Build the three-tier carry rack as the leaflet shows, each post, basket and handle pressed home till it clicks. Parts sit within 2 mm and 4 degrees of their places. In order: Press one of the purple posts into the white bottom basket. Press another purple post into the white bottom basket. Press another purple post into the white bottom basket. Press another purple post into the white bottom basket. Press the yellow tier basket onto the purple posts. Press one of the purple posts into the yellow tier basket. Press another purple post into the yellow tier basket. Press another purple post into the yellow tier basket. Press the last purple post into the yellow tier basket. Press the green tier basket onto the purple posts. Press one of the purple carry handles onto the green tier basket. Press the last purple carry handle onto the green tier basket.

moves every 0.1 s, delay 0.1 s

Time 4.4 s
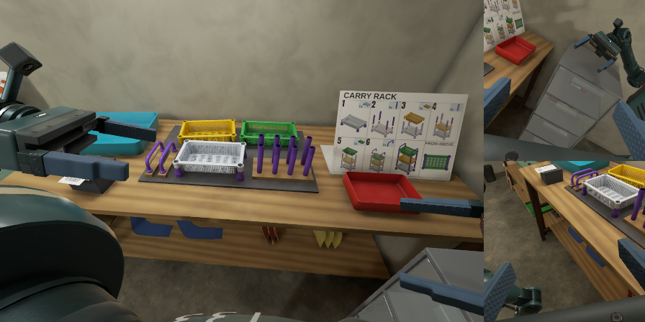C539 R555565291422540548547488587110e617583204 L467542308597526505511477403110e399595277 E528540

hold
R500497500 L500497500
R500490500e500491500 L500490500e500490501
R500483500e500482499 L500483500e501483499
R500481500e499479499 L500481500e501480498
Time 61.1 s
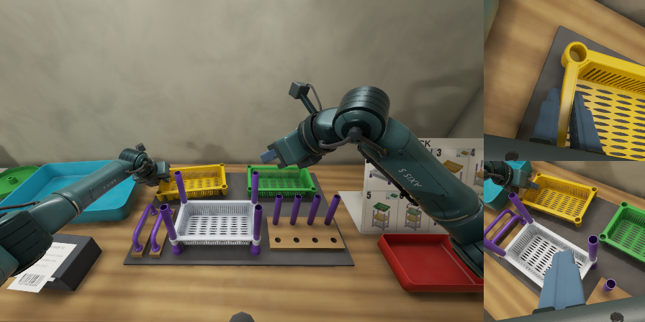C536 R512565346449568552571500570000e597572295 L426632399506584554598485513012e408572297 E500536

L499458501
L500451501500500499500
L500448500
L501447499
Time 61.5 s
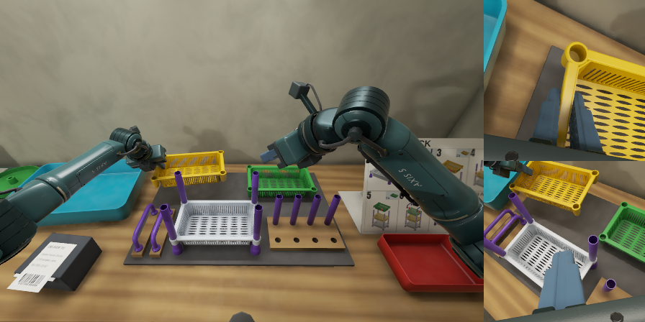C536 R512565346449568552571500570000e597572295 L426614400506584554598485512012e404566298 E500536

L502447497
L507450489500501499500
L512455480
L518467470500502500500
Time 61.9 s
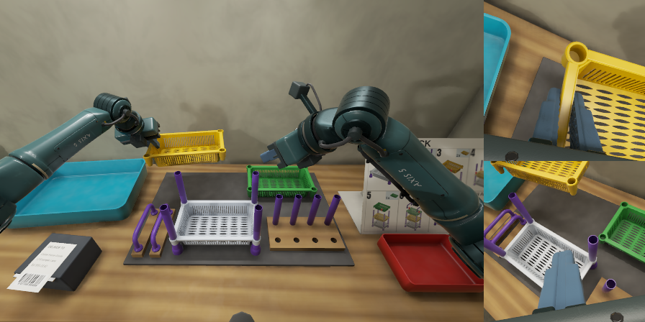C536 R512565346449568552571500570000e597572294 L427594399506584554598485512012e400557298 E500536

L524480462500503500500
L527491457500504500500
L528498455499504500500
L528502455499504499500
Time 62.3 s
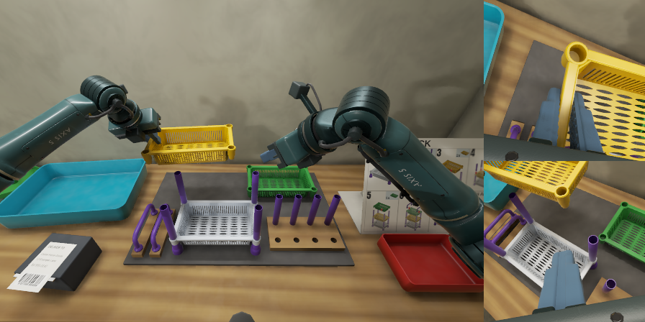C536 R512565346449568552571500570000e597572295 L437580382508583555599485508012e392555292 E500536

L528502455499504499500
L527502456499504499500
L525503461500503499500
L518507472500502500500
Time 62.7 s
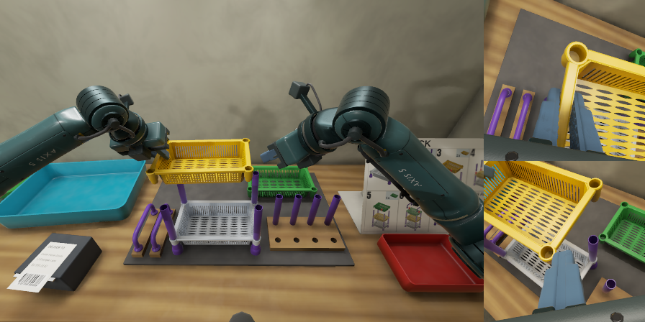C536 R512565346449568552571500570000e597572295 L448580365511584554599485503012e387557287 E500536

L511510484499502500500
L505507493
hold
hold
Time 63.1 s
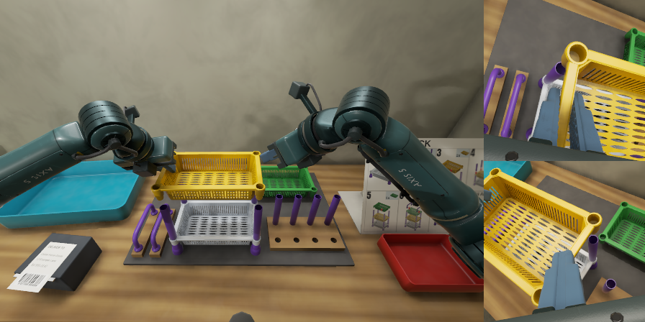C536 R512565346449568552571500570000e597572295 L454583354513584553599485500012e387559286 E500536

hold
R497506504 L500507501
R493512507 L501513501
R493515507 L500513501500501500500
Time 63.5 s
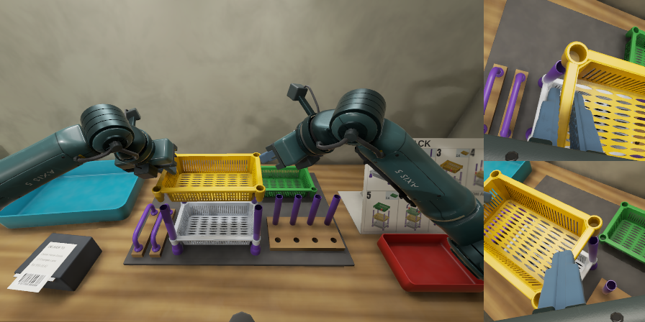C536 R511567347449568552571500570000e596573295 L454585354513584553599485500012e386559286 E500536

R494515505 L500510501
R496515503 L500509500
R498514502 L500508500
R499514501 L500508500
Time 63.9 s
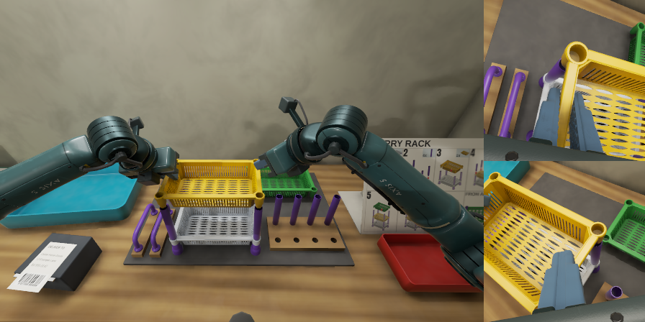C536 R508574349449568552571500570000e595576294 L454590354514584553599485499012e386561285 E500536

R500514501 L500508500
R500513500
R500512500
R500507500
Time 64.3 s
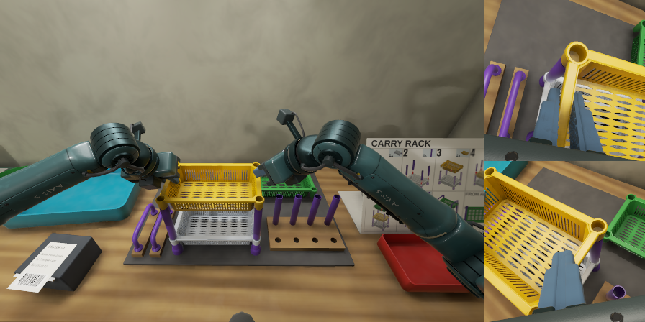C536 R508580350449568552571500570000e595579292 L454592354514584553599485499012e386562284 E500536

hold
hold
R500506499 L500501500
R500511500500500501500 L500502500
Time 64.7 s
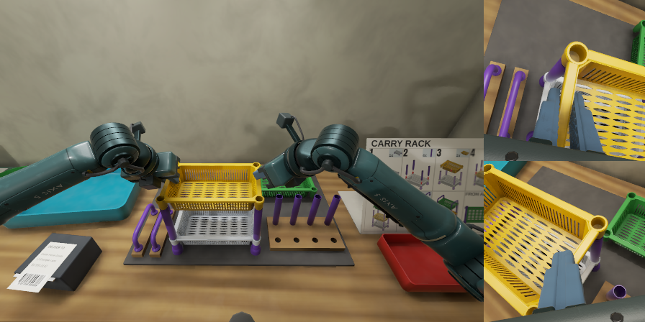C536 R508581350449568552571500570000e596580291 L454592354514584553599485499012e386562284 E500536

R500511500 L500504500
R500508500500500499500 L500506500499500500500
R500508499499500498500 L500507500
R501510500 L500508500
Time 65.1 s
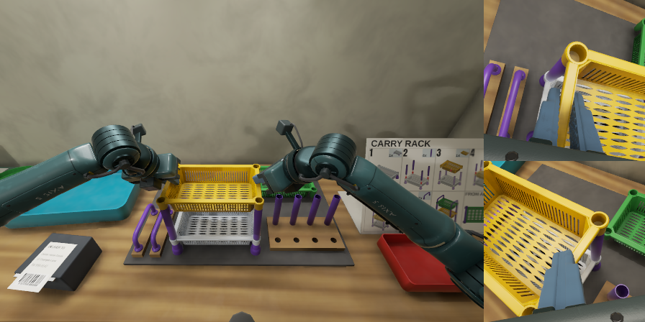C536 R508584350448568553571499570000e596582289 L454594354514584552599485499012e386563284 E500536

R501512501 L500510500
R501512501497500498500 L500511501498500500500
R501513500
R500513501
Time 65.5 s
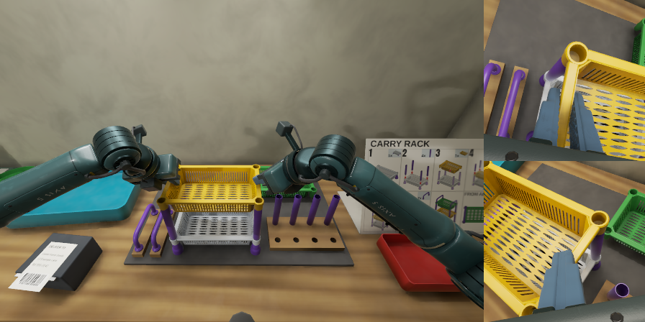C536 R508585350448568552571499571000e596582290 L454594355514584552599484499012e386563285 E500536

hold
hold
R502504500 L500506501499500500500
R504495499498500499540 L500501501500500500521
R506481498499500500540
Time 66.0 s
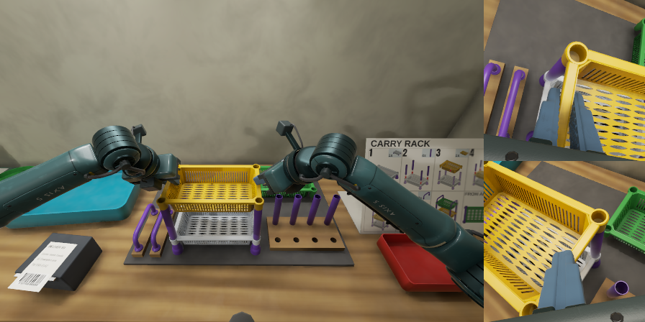C536 R509584349449569551571500571000e596581289 L454594354514584552599484499012e386563284 E500536

R512470496501500501540 L500499500
R527478497501501501500 L499492497
R541491499501502501500 L498485495
R549498501501502501500 L497477493
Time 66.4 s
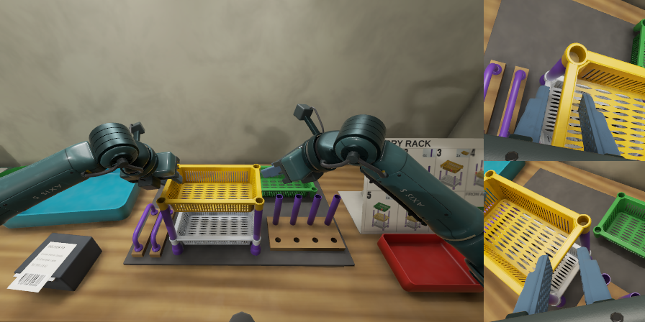C536 R518575348449568553572500570033e601577288 L454591353514584552599484499033e386563284 E500536

R550502501501502501500 L496470491
R551505501502502501500 L496465492
R551507501502502501500 L495463494501501501500
R551510501501502501500 L484465495503505502500
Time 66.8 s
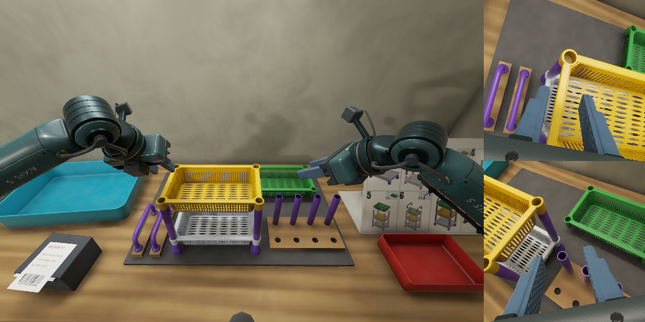C536 R540576348449565556574500567041e617574273 L452578350514584553599485498033e385558284 E500536

R549513501501502501500 L471470495506509502504
R546519500501502501500 L462479493508511502500e471486460
R543525500501501501500 L459487492509513503500
R536533501501501501500 L459492493510513503500
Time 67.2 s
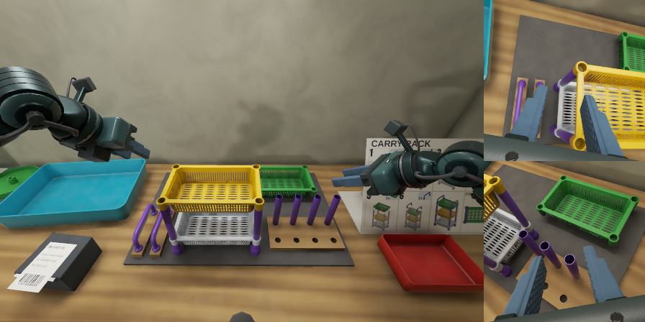C536 R562584349449563558576500565041e628567256 L439566348519579559598489483037e376552274 E500536

R528541501 L460495493510513503500
R515544502501501500500 L463496493509512503500
R504543502 L467497494507510503500
R498532504 L475499496505508502500
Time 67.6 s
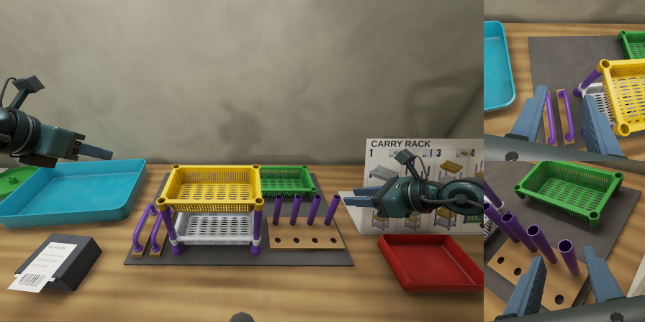C536 R572599349449562560576500565041e630565247 L424564345527572565594496466037e367545251 E500536

R495519506 L483500497504506501500
R496509505 L491500498
hold
hold
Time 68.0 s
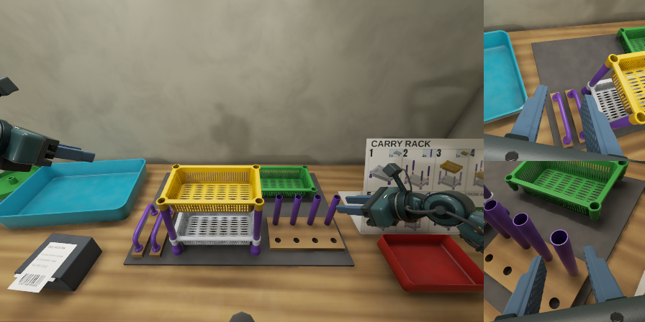C536 R570609351450562560576500564041e627572249 L416563343531568566591500457037e365541241 E500536

hold
R498503503
R495507506
R491511510
R489513512
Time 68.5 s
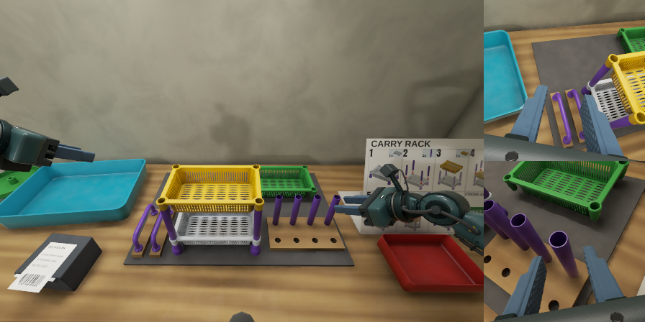C536 R569611353450562560576500564041e626574250 L416563343531568566591500458037e365541241 E500536

R491511510
R494508507
hold
hold
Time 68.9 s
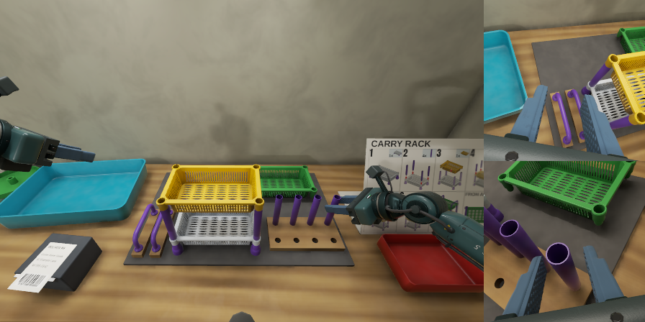C536 R565615357450562560576500564041e622579254 L416564343531568566591500458037e365541241 E500536

hold
R500500500500500500468
hold
hold
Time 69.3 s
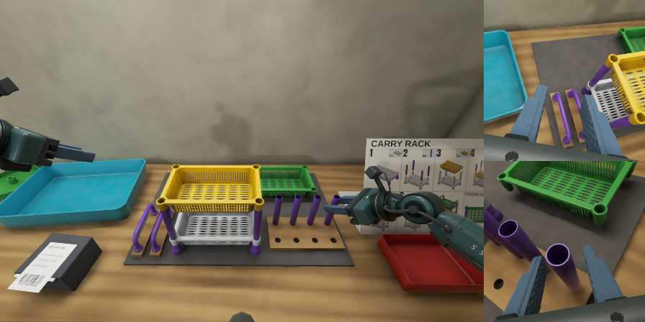C536 R565616357450562560576500564036e622580254 L416564343531568566591500458037e365541241 E500536

hold
hold
hold
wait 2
R500492500
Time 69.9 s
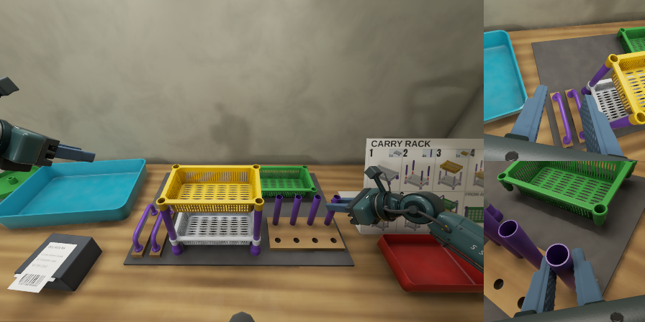C536 R565616357450562560576500564019e622580254 L416564343531568566591500458037e365541241 E500536

R500482500
R500470500
R499461500
R496454501
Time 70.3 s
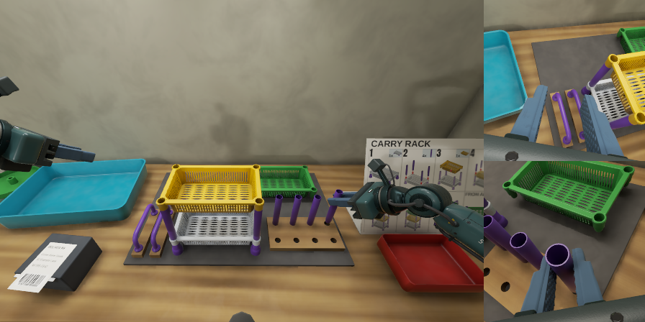C536 R565610357450562560577500564019e623577255 L416564343531568566591500458037e365541241 E500536

R491452502
R484453503
R477455503500499500500
R470460504500498500500
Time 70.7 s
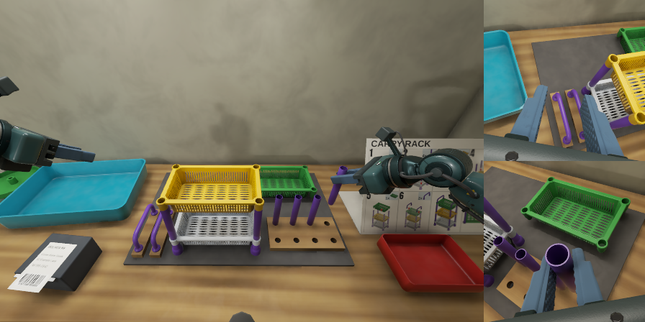C536 R561587358450562560577500564019e624572261 L416564343531568566591500458037e365541241 E500536

R465464506
R461469506500499500500
R458472506500498500500
R456476507500498501500
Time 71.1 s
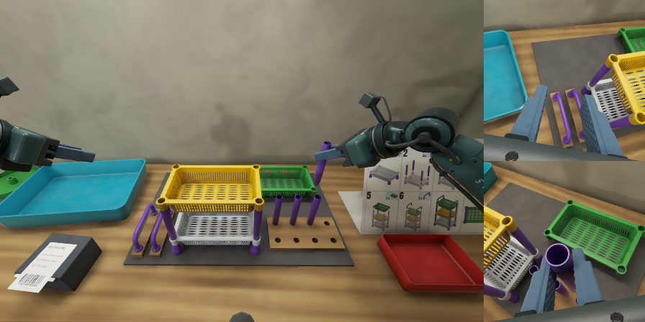C536 R546571360449563559575500566019e616571275 L416564343531568566591500458037e365541241 E500536

R454480507500498501500
R453483507500498500500
R452485507500498500500
R451487507500498500500
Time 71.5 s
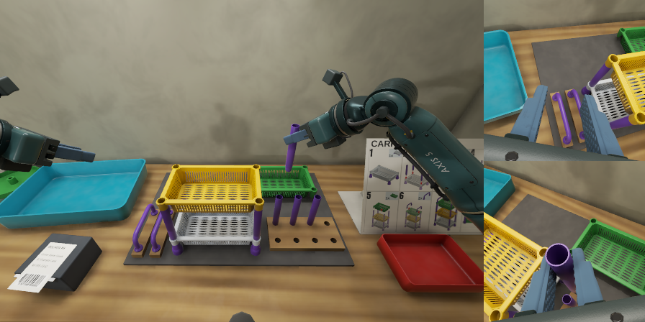C536 R526561363447563557573500569019e603569291 L416564343531568566591500458037e365541241 E500536

R451489507500498500500
R451491508
R450493508500498500500
R450494507
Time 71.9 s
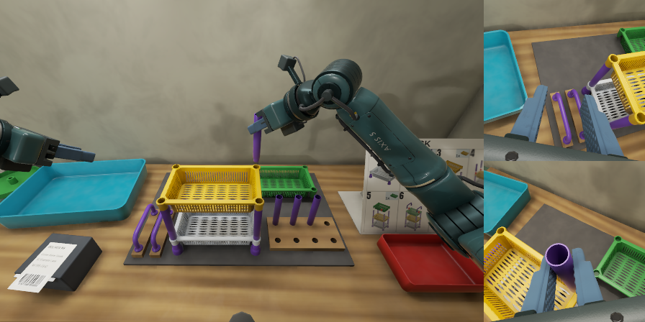C536 R506557366445563555571500570019e587565303 L416564343531568566591500458037e365541241 E500536

R450495507501498501500
R450496507501498501500
R450496507500498500500
R451497507500498500500
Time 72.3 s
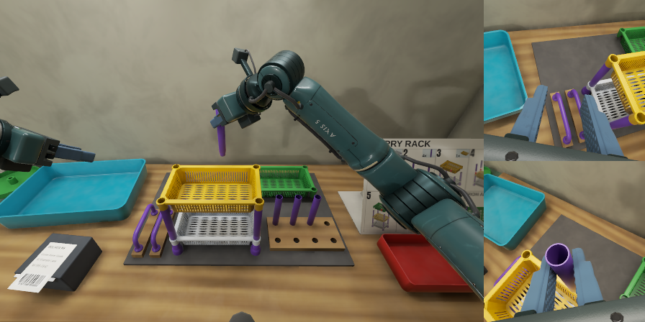C536 R481554369443563553569500573019e569560310 L416564343531568566591500458037e365541241 E500536

R452498507500498501500
R454500507501498501500e458490501
R459501507501498500500e460492498
R471504505e473495497
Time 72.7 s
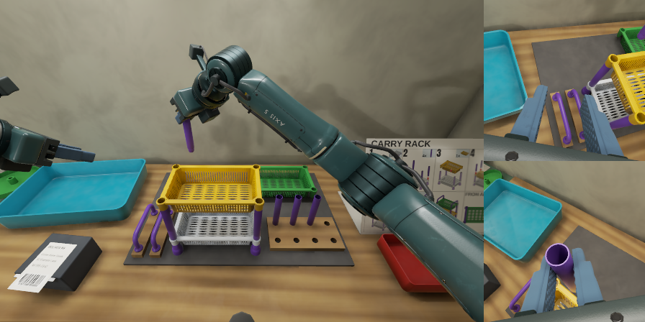C536 R459553372442563551566500575019e550554311 L416564343531568566591500458037e365541241 E500536

R483505503e486497498
R493504502
hold
hold
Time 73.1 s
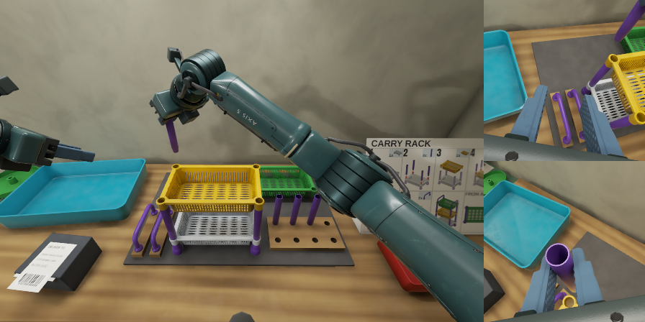C536 R450555373442563551566499576019e541552311 L416563343531568566591500458037e365541241 E500536

hold
R500504493
R500508486
R501510486
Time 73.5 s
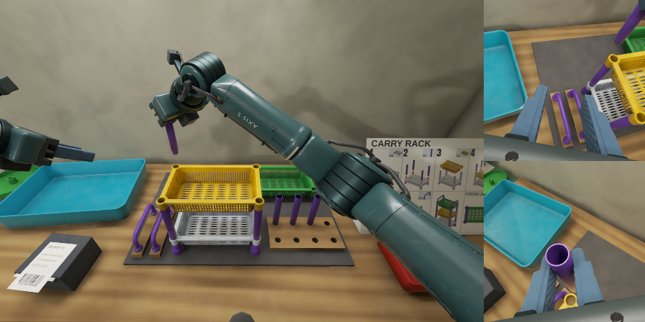C536 R450556371441563551566500576019e542553311 L416563343531568566591500458037e365541241 E500536

R501510489499500501500
R500510494
R500509498
R500508500
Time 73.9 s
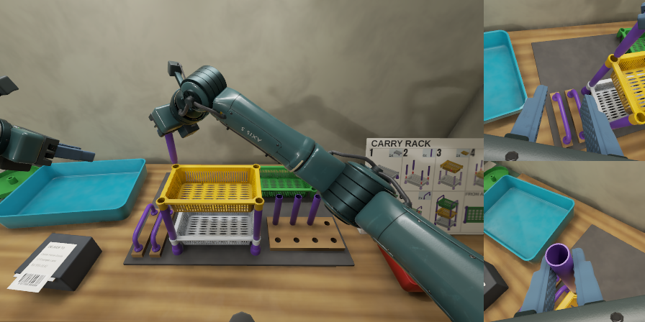C536 R451560367441563551566501575019e545558310 L416563343531568566591500458037e365541241 E500536

R500508500
R500509500
R500508500
R500505500
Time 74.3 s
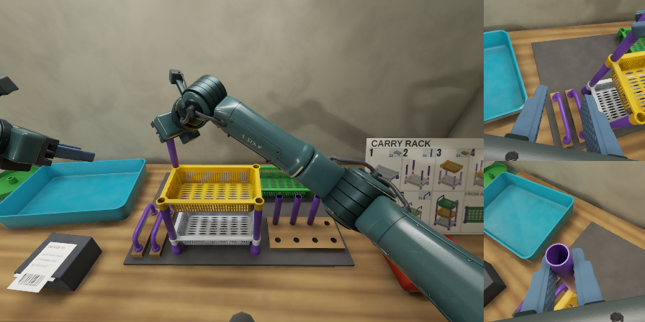C536 R451564367441563551566501575019e546560310 L416563343531568566591500458037e365541241 E500536

hold
hold
hold
R500504500
R500508500500500499500
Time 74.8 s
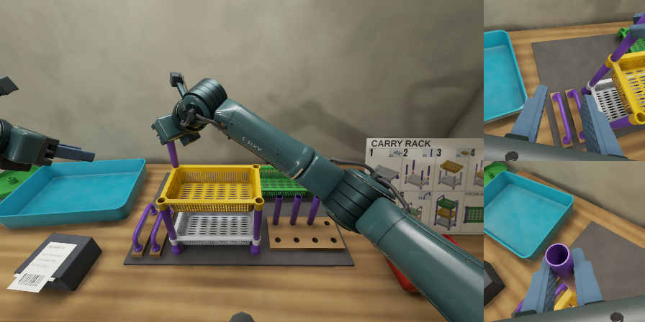C536 R451565367441563551566501575019e546561310 L416563343531568566591500458037e365541241 E500536

R500510500
R500511500499500498500
R500513500497500498500 L500501501
R501515501
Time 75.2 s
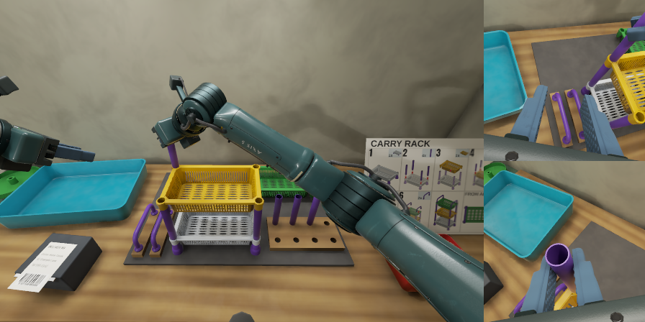C536 R450566367441562551565500576019e546562310 L416563343531568566591500458037e365541242 E500536

R501515500497500498500
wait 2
R500511500
R500507500498500499500
R500504500
R500501501499500500523
